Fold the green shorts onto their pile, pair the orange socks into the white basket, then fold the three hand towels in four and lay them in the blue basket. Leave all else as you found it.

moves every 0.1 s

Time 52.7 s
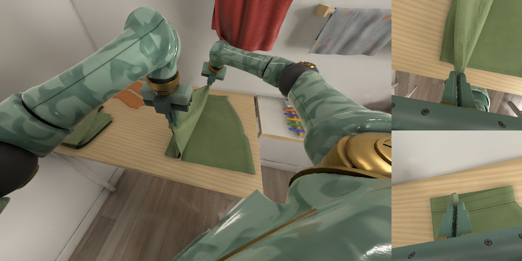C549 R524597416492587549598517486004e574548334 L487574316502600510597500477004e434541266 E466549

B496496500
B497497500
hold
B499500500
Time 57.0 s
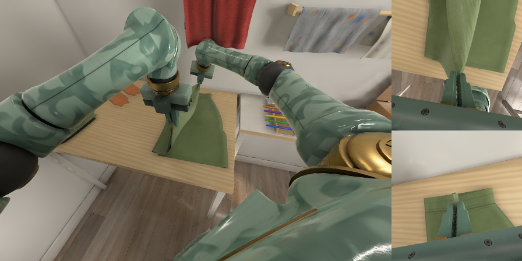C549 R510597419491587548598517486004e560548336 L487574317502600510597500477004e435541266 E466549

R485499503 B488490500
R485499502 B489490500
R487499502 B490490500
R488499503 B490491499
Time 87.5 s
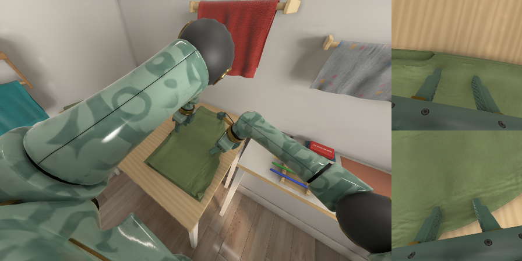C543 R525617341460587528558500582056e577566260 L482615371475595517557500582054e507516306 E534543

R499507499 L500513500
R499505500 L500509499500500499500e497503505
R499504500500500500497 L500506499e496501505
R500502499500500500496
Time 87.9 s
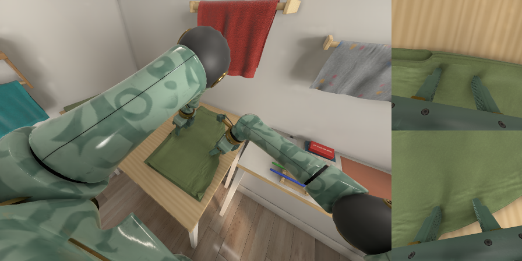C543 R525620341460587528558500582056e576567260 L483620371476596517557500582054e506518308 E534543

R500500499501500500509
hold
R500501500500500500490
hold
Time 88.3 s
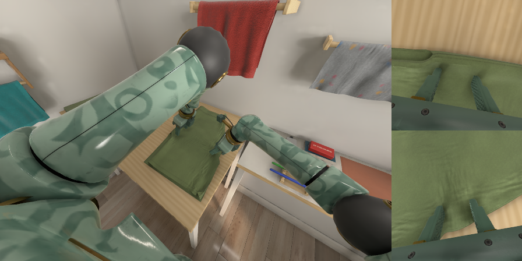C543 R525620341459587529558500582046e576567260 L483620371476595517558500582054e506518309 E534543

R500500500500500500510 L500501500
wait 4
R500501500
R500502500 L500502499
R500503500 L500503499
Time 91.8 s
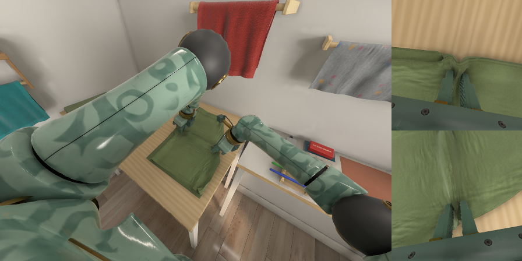C543 R525620341459586529558500582012e576568260 L483620371475595517558500582010e506519309 E534543

hold
R500504500500500499494 L499504500500500500495
R500504500500500500494 L499504500500500500495
hold
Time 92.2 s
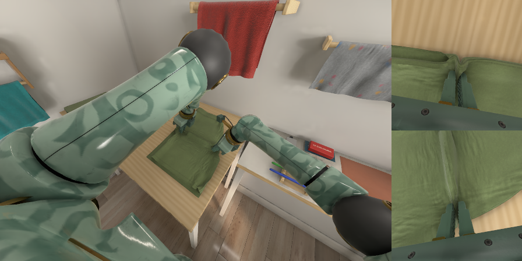C543 R524620341459586529558500582008e576568260 L483620371475595517558500582007e507519309 E534543

hold
R501505500499500499500
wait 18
R501501500 L498501501
R501497500 L498497500
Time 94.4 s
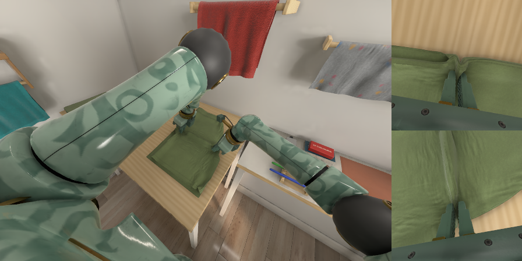C543 R524619341459586529557500582008e576568260 L483619371476595517558500582007e507519309 E534543

R501491500 L498491500
R500485498 L498484499
R499480497 L498479498
R499476497 L497476498
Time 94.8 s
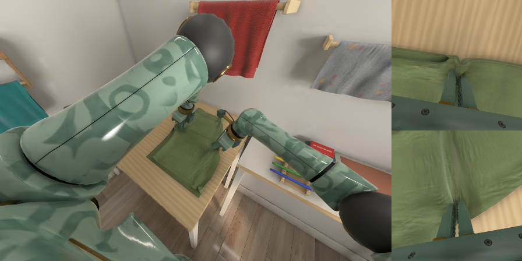C543 R524613341459587529557500582007e578565260 L482613370476596517558500582006e507515306 E534543

R499475496 L496475497e495480493
R498475495 L496473496e496480491
R496474493 L494473494
R495474491 L493473493
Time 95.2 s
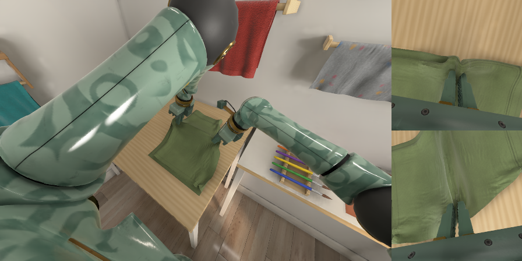C543 R523602339459587529557500582007e580559260 L481602368476596517558500582006e505507302 E534543

R494475490 L493475492
R494477490e507484500 L492476491
R494481490 L492480491
R494484491 L493483492
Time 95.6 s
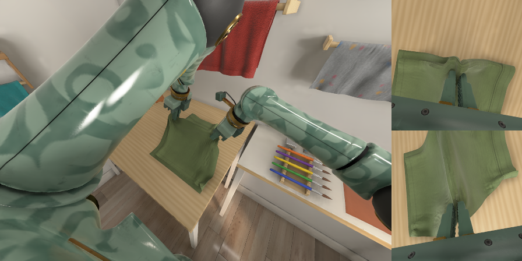C543 R520593335459587529557500582007e583554260 L478593364476596517558500582006e505500297 E534543

R496488493 L494487494
R497492494 L495490496e497492495
hold
hold
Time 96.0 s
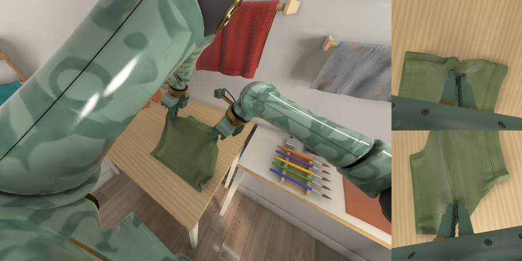C543 R519590333459587529557500582007e584552260 L477590363476596517558500582006e504497295 E534543

R501499499 L499499500
hold
hold
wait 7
R501498500 L499497500
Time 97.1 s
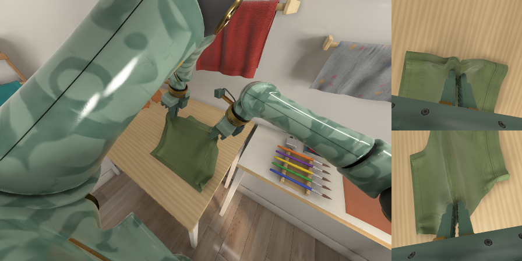C543 R519590333459587529557500582007e584551260 L477590363476596517558500582006e504497295 E534543

R501493499e498496499 L498492500e511506494
R500486499e496490497 L498486500e515505491
R500480498e494484496 L499479499e508495492
R500476498e493481495 L499475499501500500500e501486493
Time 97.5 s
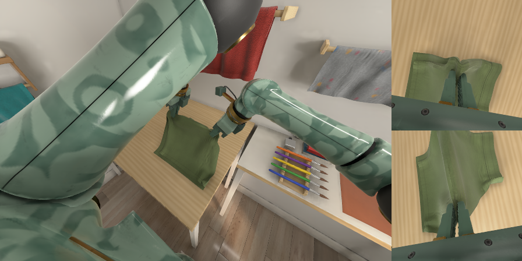C543 R520589335459587529557500582007e583552261 L478589364476596517558500582006e508501294 E534543

R500473499e492478495 L499472500e499483493
R500476499e493479495 L499476500e498484496
R500480499e493481495 L499479500e498485497
R500480500500500499500e493481496 L499480500e498485497
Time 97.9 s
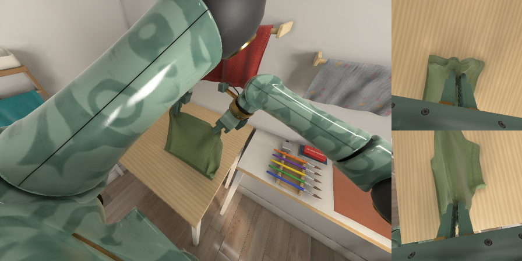C543 R522588338459587529557500582007e583552262 L480588368477596517558499582006e509503295 E534543

R501481500e494482496 L499480500e499486497
R501482499e494483496 L499481500e499486498
R500481499e494482496 L500480501e499485498
R500480499e493482496 L499479500e499485498
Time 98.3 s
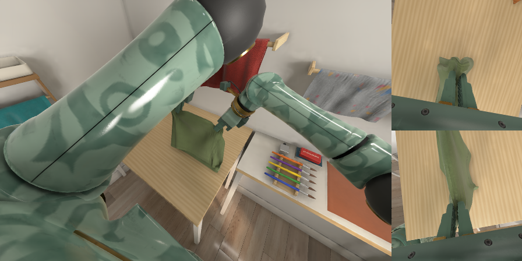C543 R524588340460587529557500582007e581551263 L482588370477596517558499582006e510504296 E534543

R500480499e493482496 L499479500e499485498
R501479500e493481496 L499479500e499484498
R501480500e493481497 L499480500e499485498
R500481499e493482497 L499480500e499485498
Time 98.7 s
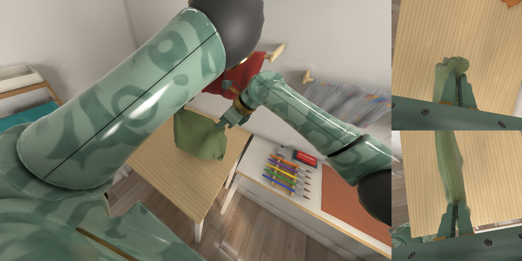C543 R526588344460587529557499582007e580553265 L484588373477596517558499582006e512507298 E534543

R500481499e493483497 L500480501e499485499
R501483500e493484497 L500482501500500501500e499486500
R500489500e493489497 L499488500e499489501
R500495500e495496498 L499494500
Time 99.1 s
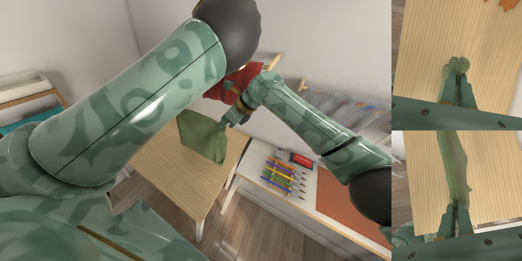C543 R528590346460587529557499582007e579555266 L486590376476596517558500582006e512510301 E534543

Re498501499
hold
R501498499
hold
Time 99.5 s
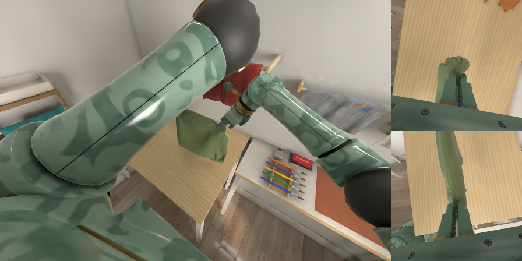C543 R528591346460587529557500582007e578556265 L486591376476596517558500582006e512510301 E534543

hold
L499499500
hold
hold
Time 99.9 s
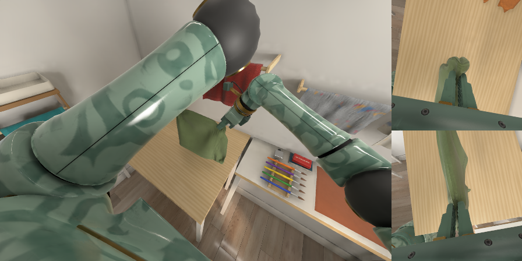C543 R528591346460587529557499582007e578556266 L486591376476596517558500582006e512510301 E534543

hold
hold
hold
hold
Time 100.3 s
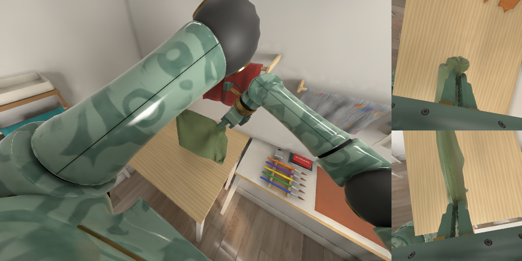C543 R528591346460587529557499582007e578556266 L486591376476596517558500582006e512510301 E534543

hold
hold
hold
hold
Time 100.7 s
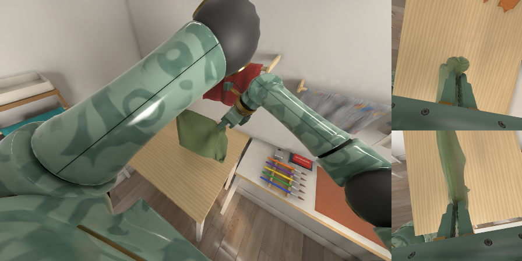C543 R528591346460587529557499582007e578556266 L486591376476596517558500582006e512510301 E534543

hold
hold
hold
hold
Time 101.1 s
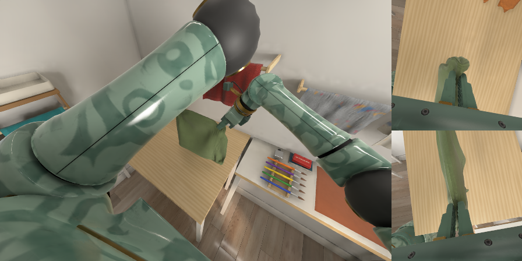C543 R528591346460587529557499582007e578556266 L486591376476596517558500582006e512510301 E534543

hold
hold
hold
hold
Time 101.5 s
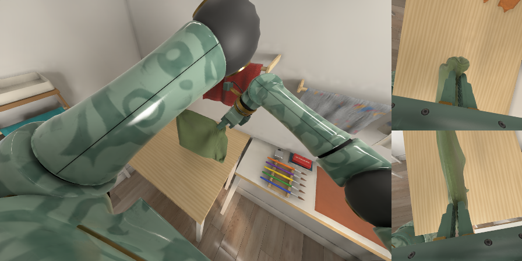C543 R528591346460587529557499582007e578556266 L486591376476596517558500582006e512510301 E534543

hold
hold
hold
hold
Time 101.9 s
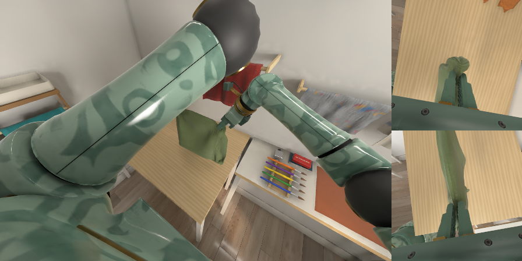C543 R528591346460587529557499582007e578556266 L486591376476596517558500582006e512510301 E534543

hold
hold
hold
hold
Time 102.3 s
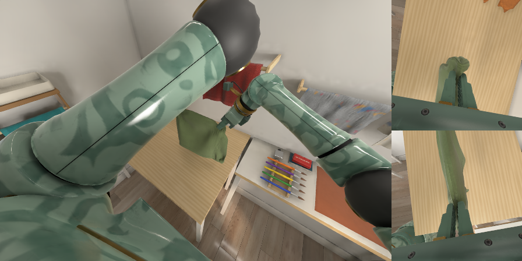C543 R528591346460587529557499582007e578556266 L486591376476596517558500582006e512510301 E534543

hold
hold
hold
hold
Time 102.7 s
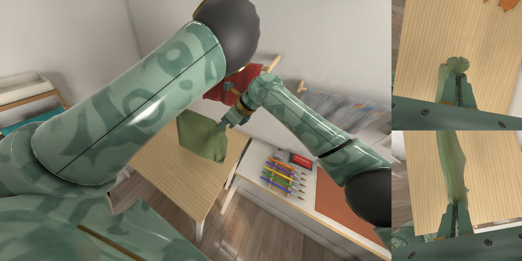C543 R528591346460587529557499582007e578556266 L486591376476596517558500582006e512510301 E534543

hold
hold
hold
hold
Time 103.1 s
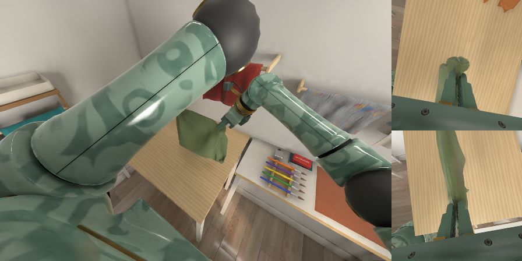C543 R528591346460587529557499582007e578556266 L486591376476596517558500582006e512510301 E534543

B500501500
B500504500
R500499499499500500500 B500511500
B500518501
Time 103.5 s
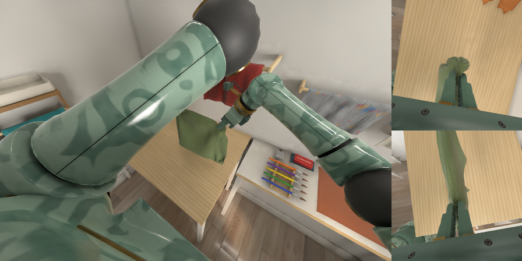C543 R528590346459587528557500582007e578556266 L486590376476596517558500582006e513510301 E534543

B500525501
B500531501
B500536501
B500541501
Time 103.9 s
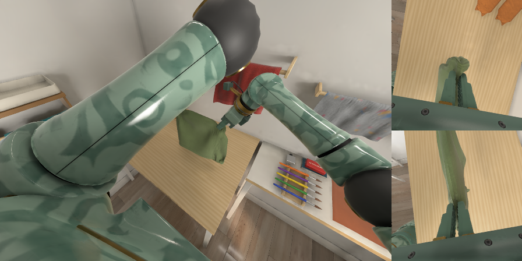C543 R528590346459587528557500582007e580556265 L486591376476596517558500582006e514510300 E534543

B500546501
B500550501
B500553501
B500554501
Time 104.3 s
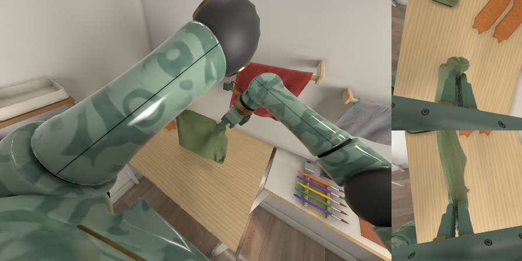C543 R528591346459587528557500582007e581556264 L486591376476596517558500582006e515510299 E534543

B500556502
B500556502
B500556501
B500554501
